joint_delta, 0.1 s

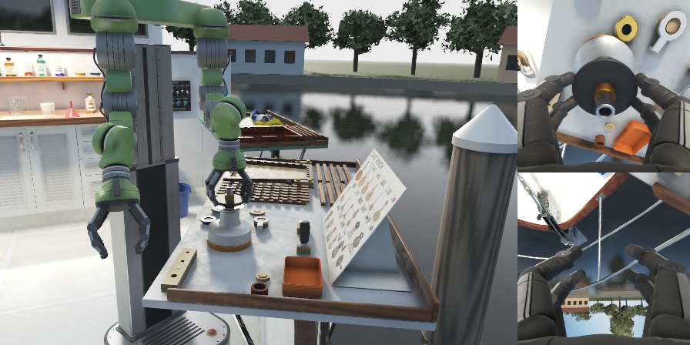R joints 33 -6 39 79 156 88 61, 554 -494 151, 54 -31 -79, 50 87 0, 54, tips 18 -35 146, 18 35 147, -18 35 147, -18 -35 147. L joints -37 6 58 41 131 133 48, 474 -97 141, 0 0 -100, 49 87 0, 74, tips 19 46 147, 18 -43 147, -18 -44 146, -18 47 147. Torso joints 847. Base. Camera 1275 -889 549, -63 73 -28, 75 66 2

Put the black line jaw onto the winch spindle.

R500500500500500500500501t500500500i500500500m500500500r500500500 L500503476508516476517485t500481498i500530494m500530495r500466494 B500500500
